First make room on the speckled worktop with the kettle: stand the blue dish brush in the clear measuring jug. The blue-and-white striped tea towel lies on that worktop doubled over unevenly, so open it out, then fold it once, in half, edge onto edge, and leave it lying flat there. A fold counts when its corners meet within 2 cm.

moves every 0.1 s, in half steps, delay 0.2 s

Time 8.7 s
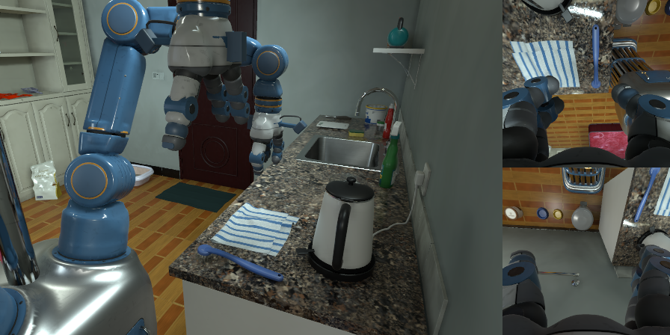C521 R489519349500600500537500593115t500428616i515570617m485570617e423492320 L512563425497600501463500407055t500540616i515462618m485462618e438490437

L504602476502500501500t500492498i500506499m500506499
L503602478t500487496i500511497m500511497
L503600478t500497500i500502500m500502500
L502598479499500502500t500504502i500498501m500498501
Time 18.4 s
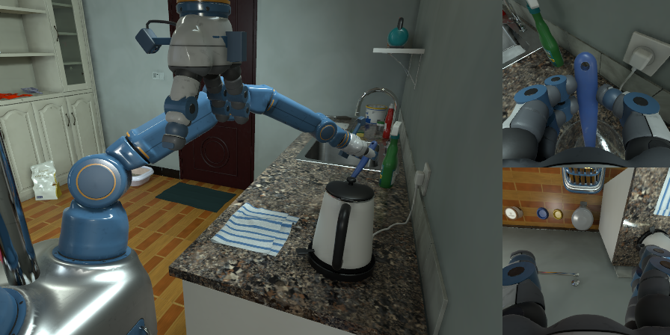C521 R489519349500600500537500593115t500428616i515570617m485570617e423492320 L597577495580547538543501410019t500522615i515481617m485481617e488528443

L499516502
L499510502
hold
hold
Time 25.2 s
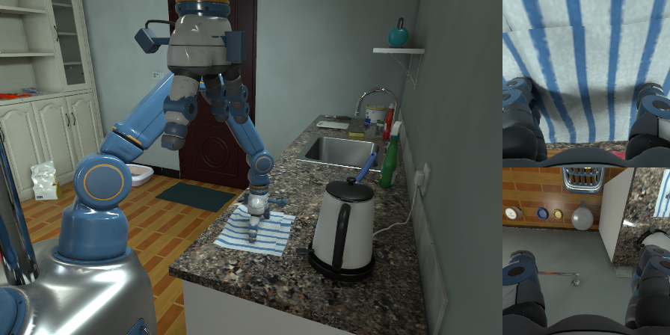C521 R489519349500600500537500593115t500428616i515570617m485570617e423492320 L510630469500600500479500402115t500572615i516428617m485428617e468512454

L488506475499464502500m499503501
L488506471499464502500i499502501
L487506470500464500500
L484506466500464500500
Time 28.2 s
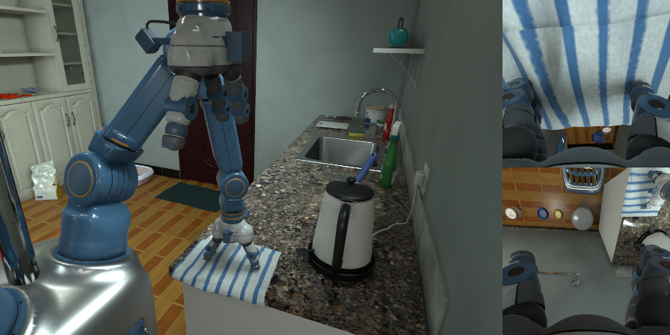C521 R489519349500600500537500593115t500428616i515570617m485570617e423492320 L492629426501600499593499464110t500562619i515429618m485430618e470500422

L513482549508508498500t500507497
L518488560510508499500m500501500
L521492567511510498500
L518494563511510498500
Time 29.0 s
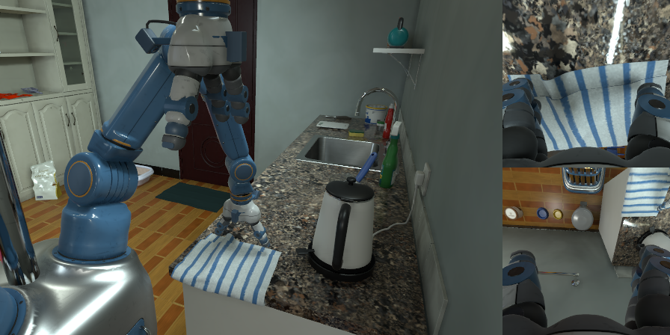C521 R489519349500600500537500593115t500428616i515570617m485570617e423492320 L498623447503599511589503454115t500572616i515429618m485430618e468499425

hold
L500500500
hold
Lt500499500i500503500m500503500
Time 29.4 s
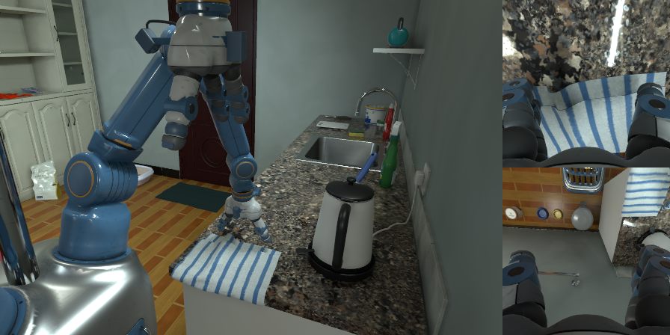C521 R489519349500600500537500593115t500428616i515570617m485570617e423492320 L499623450504599512588503453115t500572616i515429618m485430617e468500426

L496502502500502500500t500495500i500505500m500505500
L493506503
L489514505501502498500t500495500i500503500m500504500
L486520507t500496500i500503500m500504500
L484522506501502498500t500499500i500501500m500501500
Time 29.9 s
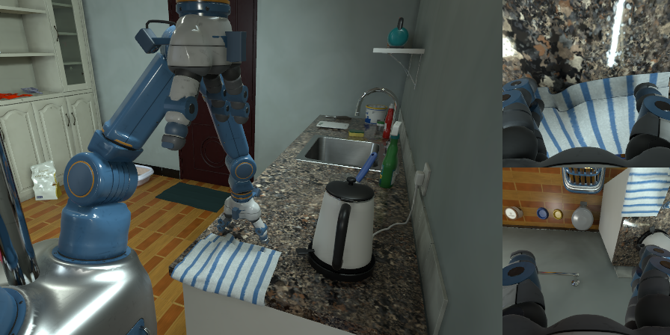C521 R489519349500600500537500593115t500428616i515570617m485570617e423492320 L498624450504599513588503452110t500567616i515434618m485435618e468500426

L488520504t500493502i500505501m500505501
L493516503t500499500i500500499m500499500
L496510502t500494501i500504501m500504501
L500506500t500501499i500499499m500500499
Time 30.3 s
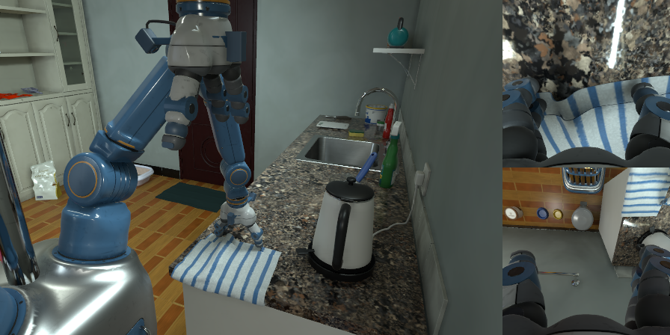C521 R489519349500600500537500593115t500428616i515570617m485570617e423492320 L496629451505599513587502451103t500563617i515437618m485438618e471502428

Lt500498500i500502500m500502500
Lt500493501i500506501m500506501
Lt500490501i500508501m500509501
Lt500494501i500505501m500506501
L499504502t500498500i500501500
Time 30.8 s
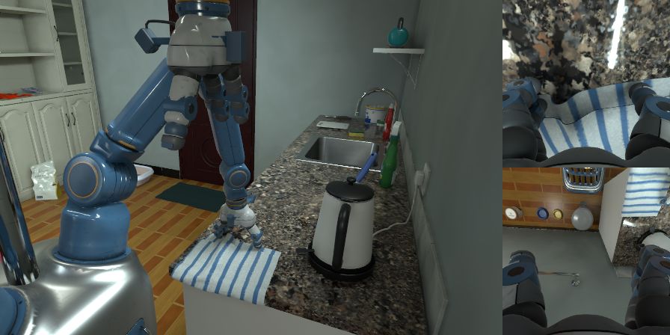C521 R489519349500600500537500593115t500428616i515570617m485570617e423492320 L496630452505599513587502451099t500561617i515440618m485438618e472503428

L499506502m500503500
L499508502t500501499i500498499m500502500
L500508500t500501499m500501500
L498508496
L497508491m500502500
L493508481
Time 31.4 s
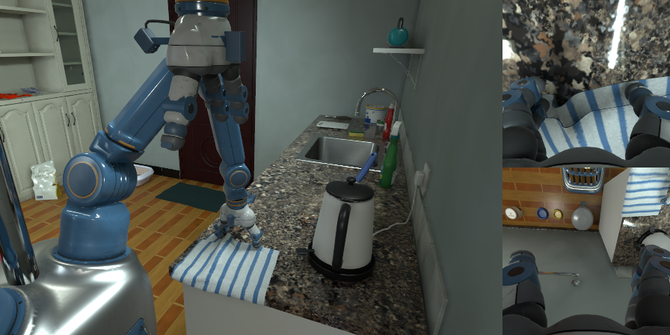C521 R489519349500600500537500593115t500428616i515570617m485570617e423492320 L496630452505599513587502452092t500557617i515443618m485441617e472503428

L493508471
L491506463
L489506459
L487508458
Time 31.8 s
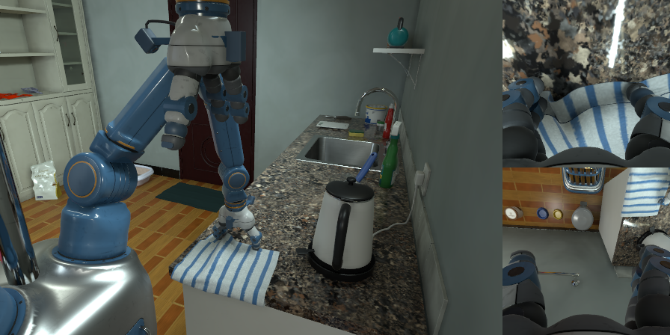C521 R489519349500600500537500593115t500428616i515570617m485570617e423492320 L495630448505599513587502452095t500558616i515443618m488439617e473503426

L488508456m497503501
L488508456
L488508456
L488506456500498500500
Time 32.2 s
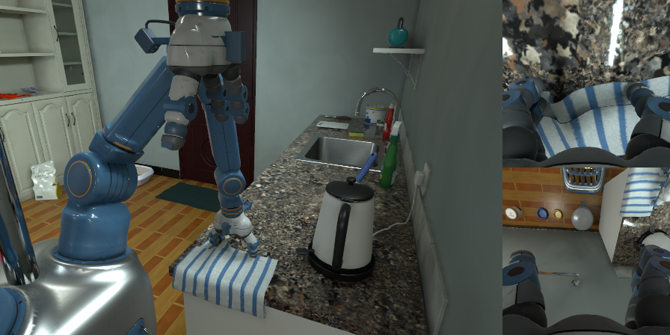C521 R489519349500600500537500593115t500428616i515570617m485570617e423492320 L493630441506599513587502452095t500559616i515442618m489439616e473502419

L487506458t500500501
L489508459
L489508459
L489508462t500499500
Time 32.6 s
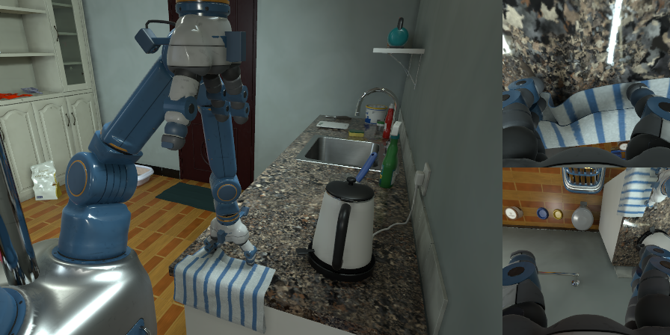C521 R489519349500600500537500593115t500428616i515570617m485570617e423492320 L491630431506599513588502452096t500559616i515442618m489438616e472501412

L491508467
L493508474
L497506483
L498506492
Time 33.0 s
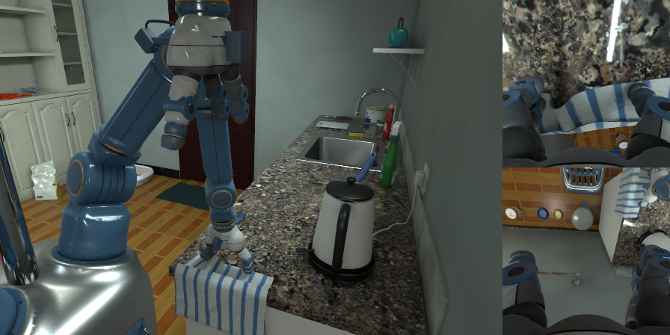C521 R489519349500600500537500593115t500428616i515570617m485570617e423492320 L489630424506599513588501452097t500560616i515442618m489438616e472501405

hold
hold
hold
hold
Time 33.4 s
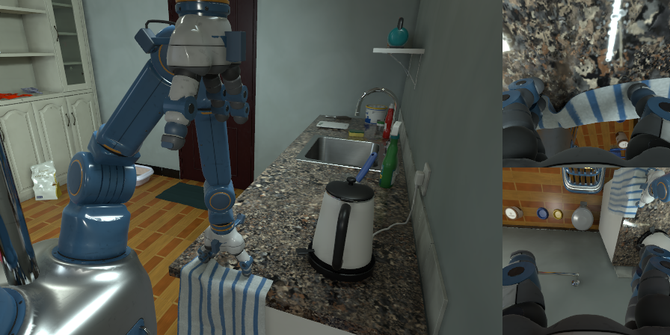C521 R489519349500600500537500593115t500428616i515570617m485570617e423492320 L488630422506599513588502452097t500559616i515442618m488438616e471501404

hold
hold
hold
hold
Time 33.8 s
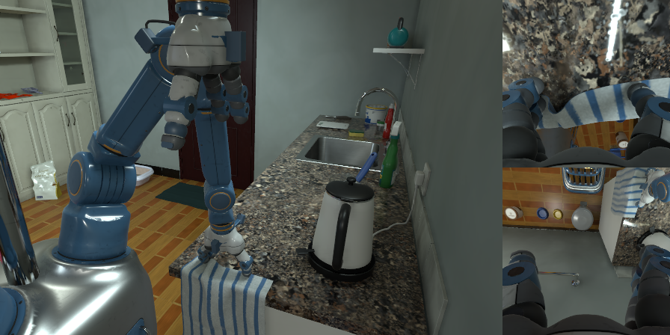C521 R489519349500600500537500593115t500428616i515570617m485570617e423492320 L488630422505599513588502452097t500559616i515442618m488438616e471501404

hold
hold
hold
hold
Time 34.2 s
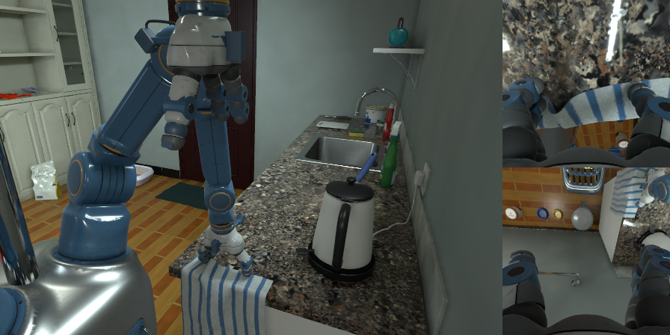C521 R489519349500600500537500593115t500428616i515570617m485570617e423492320 L488630422505599513588502452097t500559616i515442618m488438616e471501404

hold
hold
hold
hold
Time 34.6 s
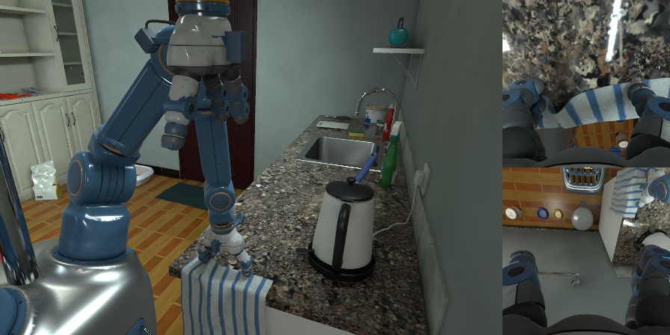C521 R489519349500600500537500593115t500428616i515570617m485570617e423492320 L488630422505599513588502452097t500559616i515442618m488438616e471501404

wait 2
Lt500500501i500499499m498504501
Lt500504501i500495500m498499502
Lt500509501i500490500m498495502
Lt500511500i500490500m498493501
hold
Lt500506498i500495499m497494499
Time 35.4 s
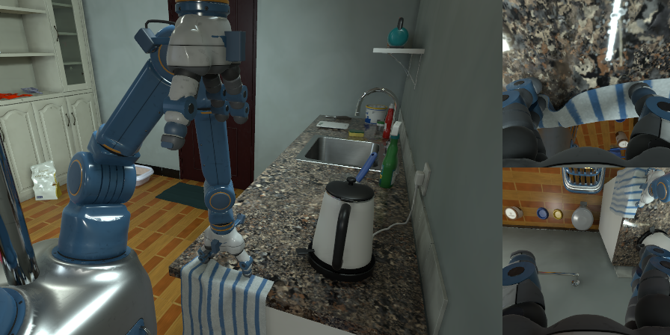C521 R489519349500600500537500593115t500428616i515570617m485570617e423492320 L488630421505599513588502452103t500563617i515438618m488437617e471501404

Lt500503498m496496499
hold
L501506503m496498500
L501506506
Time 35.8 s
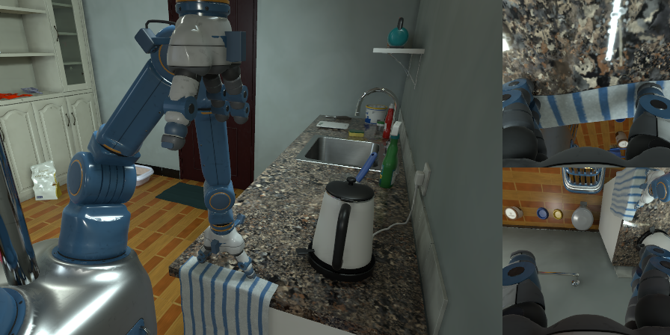C521 R489519349500600500537500593115t500428616i515570617m485570617e423492320 L488630421506599513588501452115t500572616i515431617m487430617e471501404

L503506514
L505506525500498500500
L507508536t500499500m500501500
L510508543t500497501
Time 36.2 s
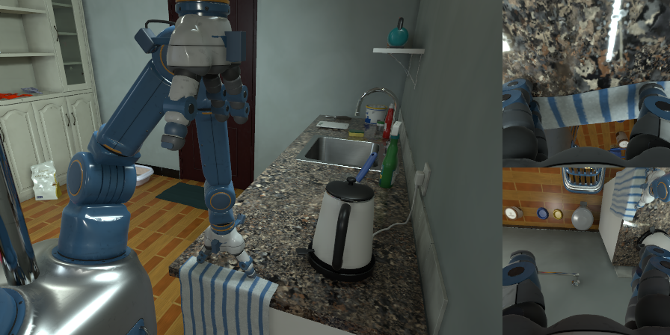C521 R489519349500600500537500593115t500428616i515570617m485570617e423492320 L488630422505599513588502452115t500573614i515429617m483428617e472501405

L513508549t500495502m502501500
L515508553t500494503
L516508556t500492504m503502501
L517508562t500490504m503503501
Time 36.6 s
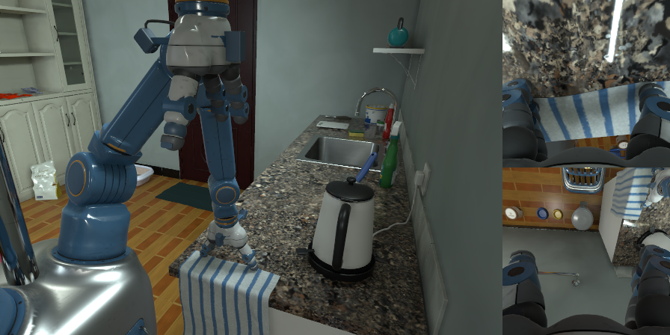C521 R489519349500600500537500593115t500428616i515570617m485570617e423492320 L490630430505599513588502453115t500572614i515429617m482427616e473502412

L519508565t500490504m503504502
L522508568
L522510568m502505502
L524510569
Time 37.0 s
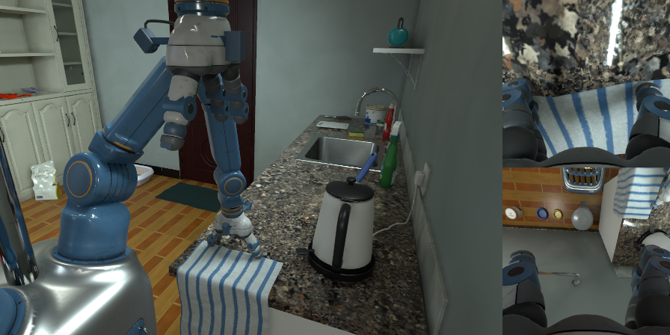C521 R489519349500600500537500593115t500428616i515570617m485570617e423492320 L494630442506599512588500453115t500569616i515429617m485427616e473502422

L524510569m501505502
L526510570m500505502
L526510570
L525510567m500504502
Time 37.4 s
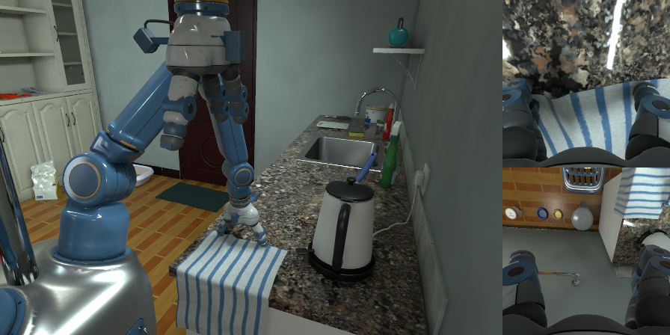C521 R489519349500600500537500593115t500428616i515570617m485570617e423492320 L499630456507599512588500452115t500567617i515429617m486429617e473505432

L525510567
L525512567m500504502
L525512567
L524512569
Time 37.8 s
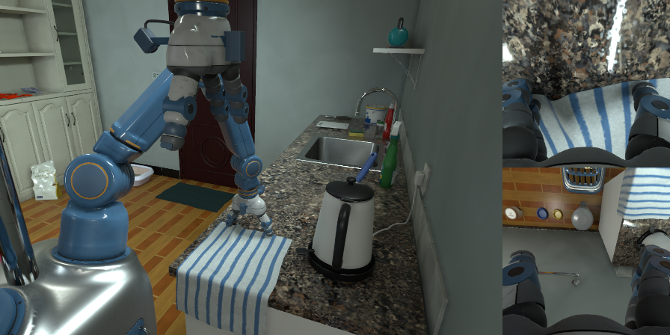C521 R489519349500600500537500593115t500428616i515570617m485570617e423492320 L504630468506599512588500453114t500566617i515429617m485430617e473508440

L524512569
L525512567m500503502
L525512567
L525512567
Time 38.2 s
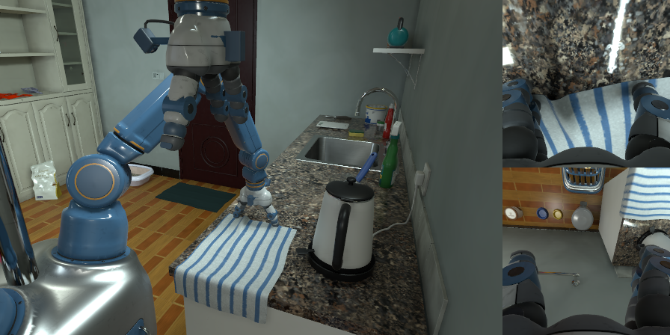C521 R489519349500600500537500593115t500428616i515570617m485570617e423492320 L510630484506599512588500453114t500566618i515429617m485430617e474513446

L522512565
L519514558
L517514547
L511514534
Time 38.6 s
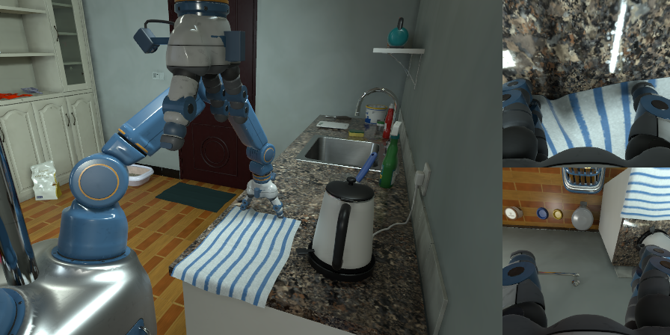C521 R489519349500600500537500593115t500428616i515570617m485570617e423492320 L515630497506599512588500453114t500565618i515429617m485429618e476519452

L507514522m501504501
hold
hold
hold
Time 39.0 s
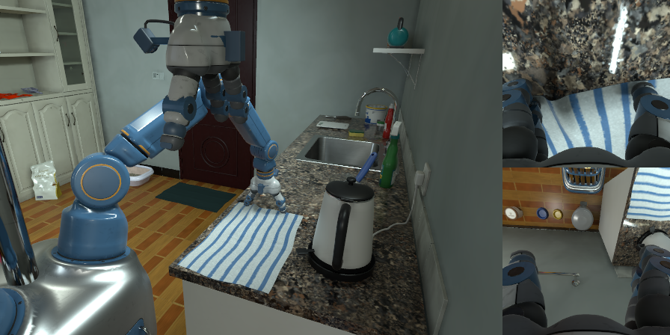C521 R489519349500600500537500593115t500428616i515570617m485570617e423492320 L518630504506599513588500453114t500565618i515429617m485429618e477523455

R502508508500496500500t500503500i500496500m500496500 L501508503t500499500i500505500m500506500
R502518518500490500500t500510500i500490500m500490500 L501504503t500493499i500511500m500510500
R500532529500482500500t500512500i500488500m500488500 L501496503t500492498i500512500m499512500
R499544538500476500500t500511499i500490499m500490499 L500490500t500491499i500511500m499512500
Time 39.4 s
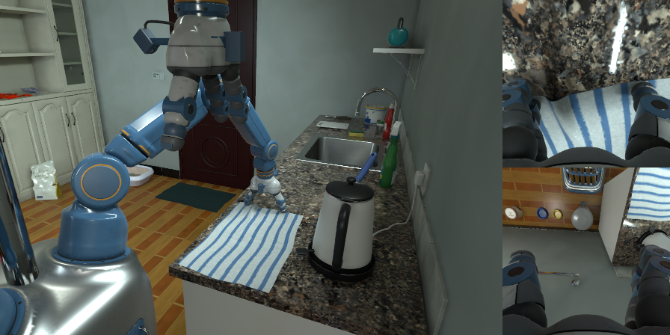C521 R489520349500600500536500593115t500429616i515570618m485570618e422492320 L518630504507599513588500453112t500565618i515430617m485430617e477523455

R498556547500470500500t500510499i500490499m500490499 L500484500t500491499i500511500m500512500
R498564554500464500500t500511500i500489500m500489500 L500482500t500490499i500512500m500512500
R498568557500462500500t500512500i500488500m500488500 L499486502t500490500i500512500m500512500
R498570557500462500500t500512500i500488500m500488500 L500490500t500489500i500512500m500512500
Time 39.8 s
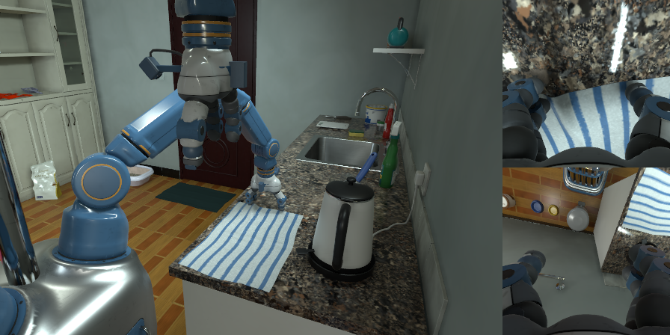C521 R489529357500600500520500598092t500442616i515556617m485556617e423492320 L518628505506599513588501453090t500556616i515444618m485444617e477522454

R497568555500462500500t500511500i500488500m500488500 L500490500t500488500i500512500m500512500
R497568555500462500500t500512500i500488500m500488500 L500490500t500489500i500512500m500512500
R497568555501464498500t500512500i500488500m500488500 L499492497t500488500i500512500m500512500
R498568557501464498500t500503499i500497499m500497499 L501494496497498501500t500494499i500505499m500505499
